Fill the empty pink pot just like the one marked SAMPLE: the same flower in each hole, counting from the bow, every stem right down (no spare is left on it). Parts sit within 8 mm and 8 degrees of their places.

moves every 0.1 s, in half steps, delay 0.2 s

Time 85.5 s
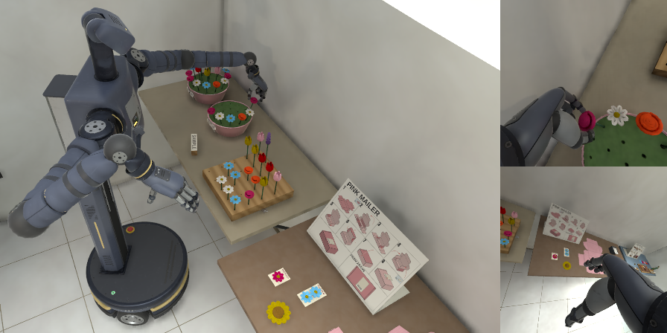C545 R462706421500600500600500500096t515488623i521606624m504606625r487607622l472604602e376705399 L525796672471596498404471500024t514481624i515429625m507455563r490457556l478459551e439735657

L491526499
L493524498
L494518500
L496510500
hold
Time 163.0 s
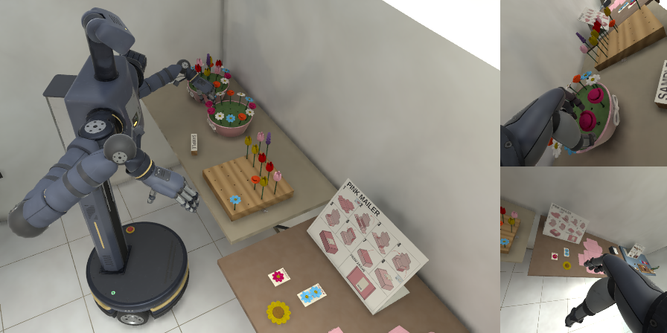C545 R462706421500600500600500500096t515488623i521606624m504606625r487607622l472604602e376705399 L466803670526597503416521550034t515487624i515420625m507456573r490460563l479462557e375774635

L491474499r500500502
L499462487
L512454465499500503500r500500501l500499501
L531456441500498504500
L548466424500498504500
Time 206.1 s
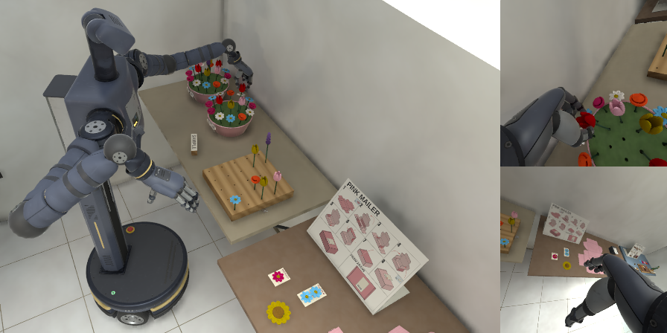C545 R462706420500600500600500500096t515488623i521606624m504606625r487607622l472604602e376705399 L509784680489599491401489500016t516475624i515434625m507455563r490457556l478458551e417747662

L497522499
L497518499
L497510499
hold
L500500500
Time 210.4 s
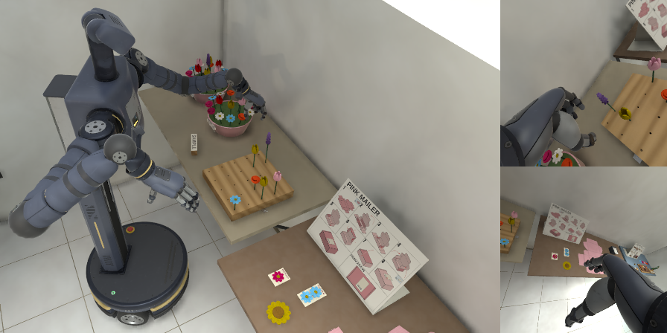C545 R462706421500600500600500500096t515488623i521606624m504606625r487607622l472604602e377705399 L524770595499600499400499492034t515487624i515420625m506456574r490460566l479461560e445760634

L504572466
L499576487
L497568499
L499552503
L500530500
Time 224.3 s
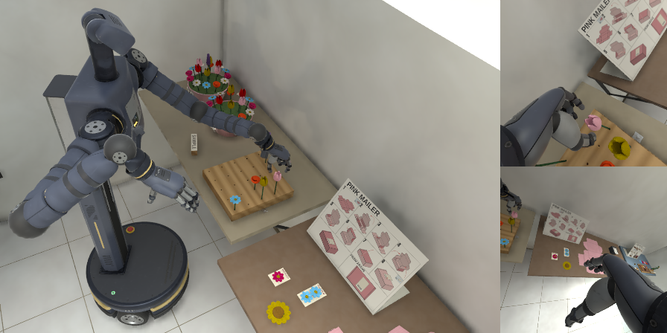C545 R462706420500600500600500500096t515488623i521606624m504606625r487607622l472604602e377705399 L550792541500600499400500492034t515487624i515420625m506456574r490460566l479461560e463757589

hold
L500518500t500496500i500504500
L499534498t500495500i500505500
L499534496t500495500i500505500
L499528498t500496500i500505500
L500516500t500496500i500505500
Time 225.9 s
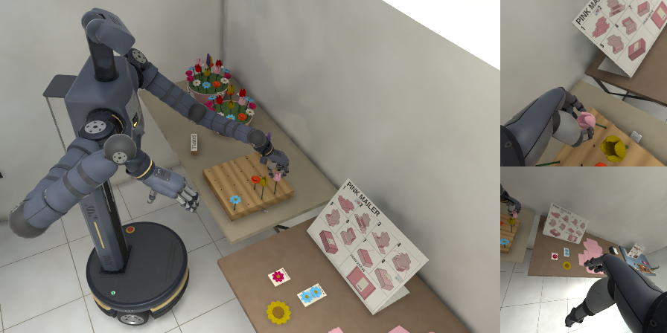C545 R462706420500600500600500500096t515488623i521606624m504606625r487607622l472604602e377705399 L550799541500600499400500492016t515476624i515434625m507456572r490460564l479461558e461759588

L498454501m500500497r500500497l501500498
L499448503m500500497r500500497l500500498
L497440510
L490432519m500500497r500500497l500500498e510484522
L479428536500500500500e506490538
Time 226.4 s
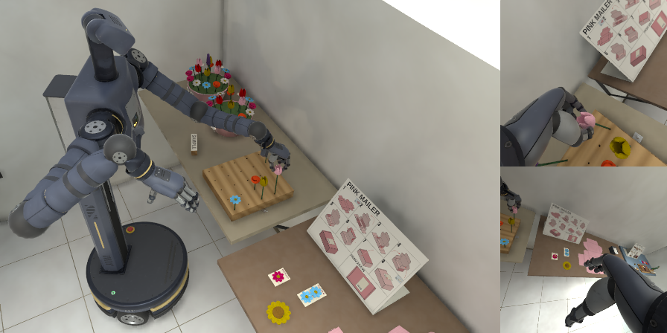C545 R462706420500600500600500500096t515488623i521606624m504606625r487607622l472604602e377705399 L550786542500600499400500492016t515475624i515434625m507456568r490460560l479460554e463757589

L470426556499500498500m500500497r500499498l500499498
L463428570499500498500e498496572
L459436578m500499498r499499499l500499499e496488585
L457444583500500500500e489492582
L455450584499500498500m500499498r500499499l500499499e481498574
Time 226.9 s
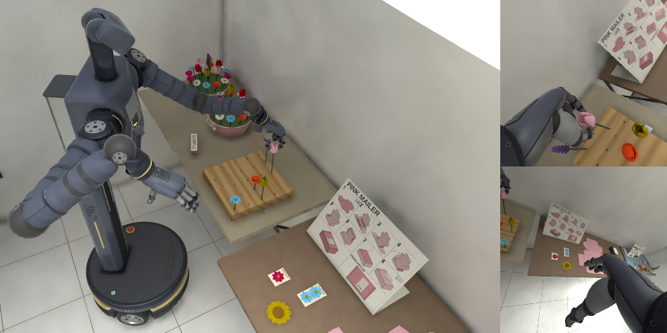C545 R462706420500600500600500500096t515488623i521606624m504606625r487607622l472604602e376705399 L541766557502600499400502492016t515475624i515434625m507456564r490459557l479459552e463754606

L453454584
L453458589498500501500
L453462591498500501500r499499499
L452464591500500500500
L452466591499500498500
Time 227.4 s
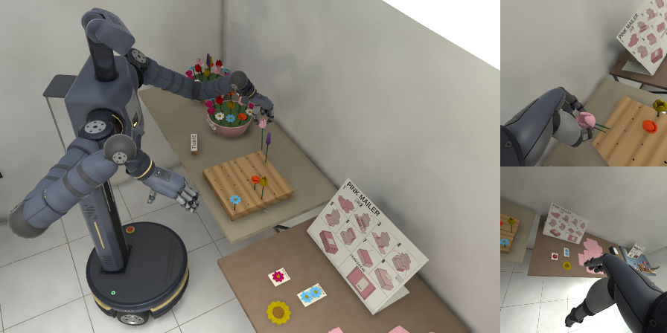C545 R462706420500600500600500500096t515488623i521606624m504606625r487607622l472604602e376705399 L528754581504600498400504491016t515475624i515434625m507455562r490458556l478458551e456754626

L452470591
L452472593497500499500
L450474594
L450476594500500500500
L450478594499500498500
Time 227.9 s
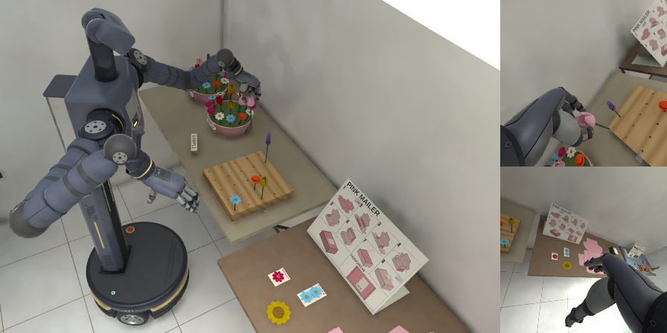C545 R462706420500600500600500500096t515488623i521606624m504606625r487607622l472604602e376705399 L514745606507600496401506491016t515475624i515434625m507455562r489458556l478458551e442753644

L452480591
L452482591
L450484594499500498500
L451488596
L451492596499500498500
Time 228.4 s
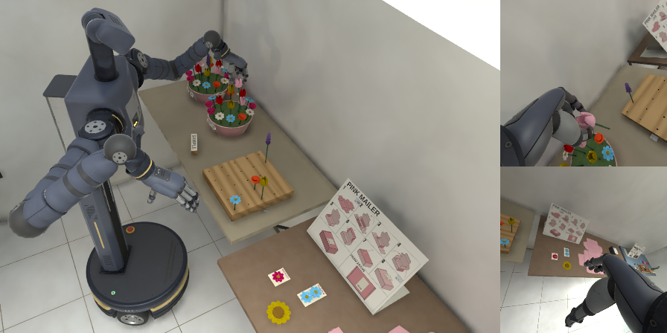C545 R462706421500600500600500500096t515488623i521606624m504606625r487607622l472604602e376705399 L500740632509600495401508491016t515475624i515434625m507455562r489458556l478458551e421750658

L451494596e449518500
L450498594500500500500
L453504595499500498500
L453512595
L452522593
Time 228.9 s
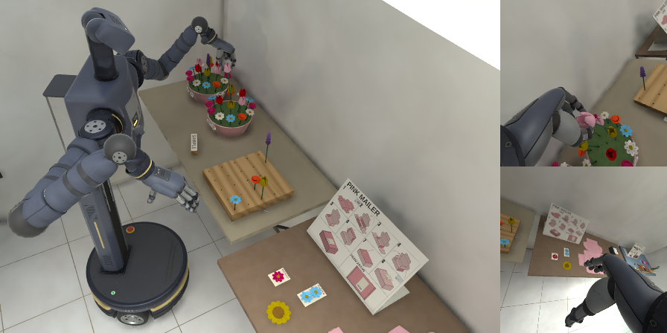C545 R462706420500600500600500500096t515488623i521606624m504606625r487607622l472604602e376704399 L487739659511599494401511492016t515475624i515434625m507455562r489458556l478458551e407754659

L458538587500498500500
L467558575499498498500
L483580550
L498594522
L508592503
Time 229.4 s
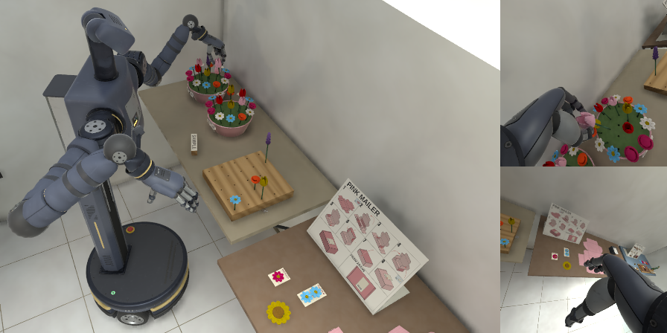C545 R462706421500600500600500500096t515488623i521606624m504606625r487607622l472604602e376704399 L477752680513599493401512491016t515475624i515434625m507455562r489458556l478458551e398762654

L509580496
L507560495
L505540496500500500500
L503522497
hold
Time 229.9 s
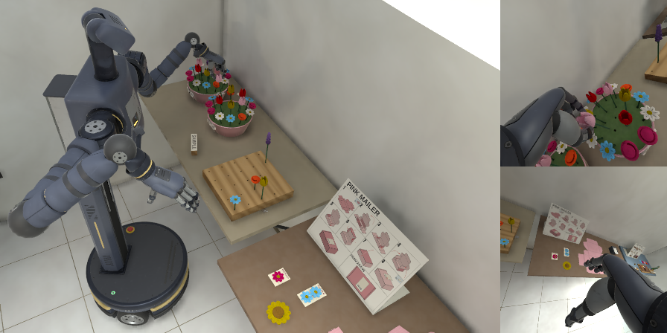C545 R462706421500600500600500500096t515488623i521606624m504606625r487607622l472604602e376704399 L478771680512599493401512491016t515475624i515434625m507455562r489458556l478458551e395770646

hold
hold
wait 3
L502514499496500501500
L502530499495502504500
L504532499
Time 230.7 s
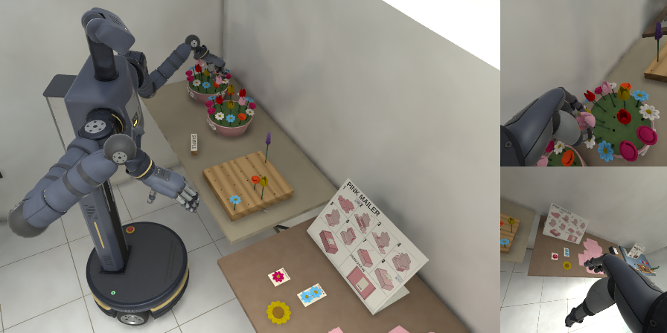C545 R462706421500600500600500500096t515488623i521606624m504606625r487607622l472604602e376704399 L479773680512599492401511491016t515475624i515434625m507455562r489458556l478458551e395770645

L504526499
L502518499
L500512500
L500508500
L502506499
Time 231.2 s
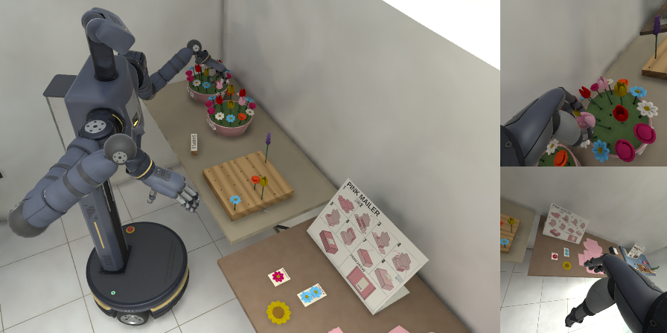C545 R462706421500600500600500500096t515488623i521606624m504606625r487607622l472604602e376704399 L479780679511599491401510492016t515475624i515434625m507455562r489458556l478458551e394771643

L502504499
hold
hold
hold
L502514499
L503530497
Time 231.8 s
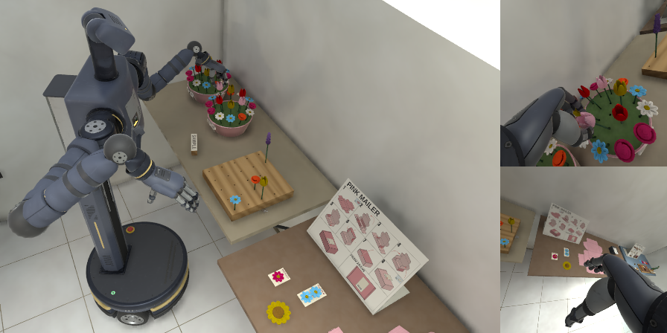C545 R462706421500600500600500500096t515488623i521606624m504606625r487607622l472604602e376704399 L479781679511599491401510492016t515475624i515434625m507455562r489458556l478458551e394772643

L503534497
L504530499
L504524499
L501518497
L500510500
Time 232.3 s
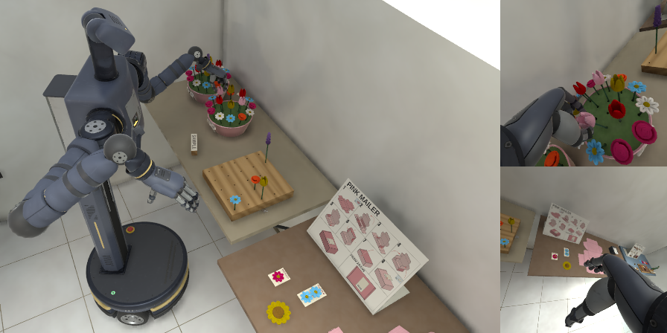C545 R462706421500600500600500500096t515488623i521606624m504606625r487607622l472604602e376704399 L480789679510599491401510492016t515475624i515434625m507455562r489458556l478458551e393774640

hold
hold
Lt501492498i501507499
Lt500497500i500502500
Lt500501500i500499500
Lt500502500i500498500
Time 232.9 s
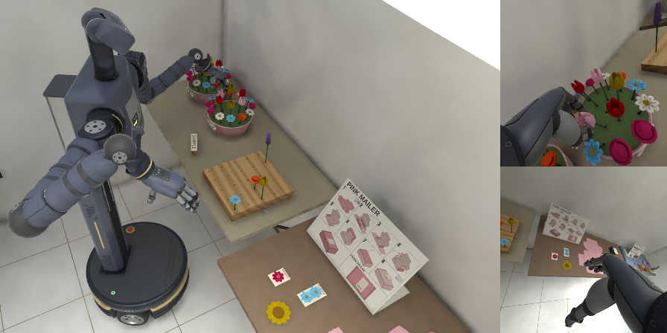C545 R462706421500600500600500500096t515488623i521606624m504606625r487607622l472604602e376704399 L481790679511599491401510492016t515475624i515433625m507455562r489458556l478458551e393774639

Lt500503500i500497500
Lt500504500i500496500
Lt500505500i500494500m500501505r500500503l501502502
Lt500504500m500502507r500501504l501503503
Li500497500m499501508r500502507l500502505
Lm499500506r500500504
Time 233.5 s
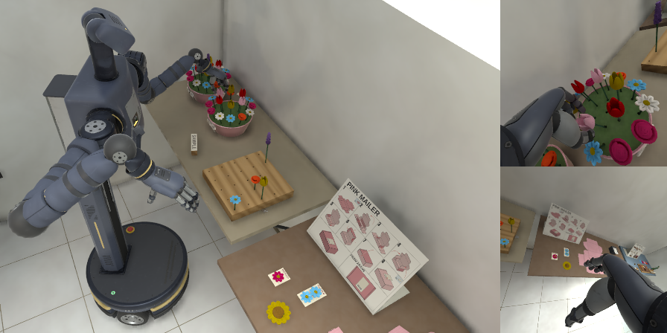C545 R462706421500600500600500500096t515488623i521606624m504606625r487607622l472604602e376704399 L481790679511599491401510492026t515482624i515425625m507456567r490458558l479460553e393774639

Li500499500m500500505r500500504l500500503
L500496500m500500502
L500492500m500500502r500500502l501500502
L498480501r500500502e507500502
L497464499l501500502
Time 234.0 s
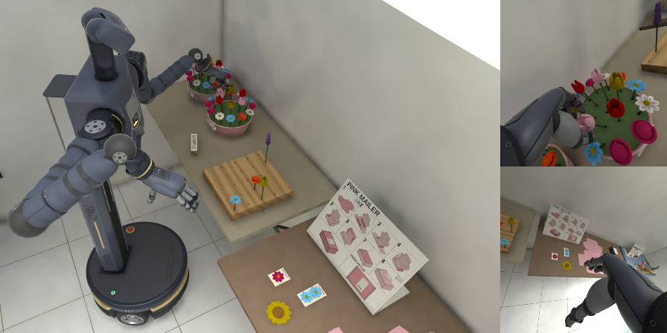C545 R462706421500600500600500500096t515488623i521606624m504606625r487607622l472604602e376704399 L481789679511599491401510492027t515483624i515424625m506457573r490459564l478461558e393774640

L504448488r500501501
L515440473
L533450447501500502500
L552466424501500504500
L561476412501500504500
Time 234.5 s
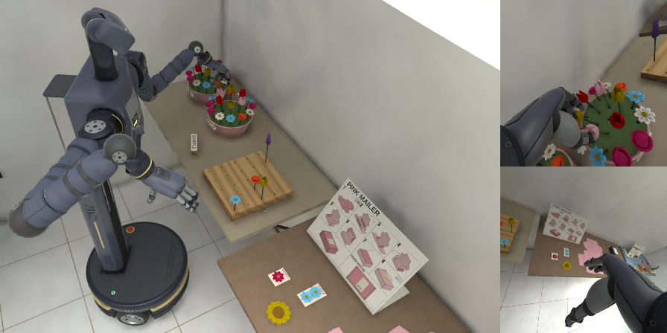C545 R462706421500600500600500500096t515488623i521606624m504606625r487607622l472604602e376705399 L484776672510599492401510491028t515483624i515424625m506457574r490460566l479461560e397772643

L562480410503500503500
L561484412
L561486412501500502500e560502483
L560490411501500504500e565502479
L562490410503500503500e566498477
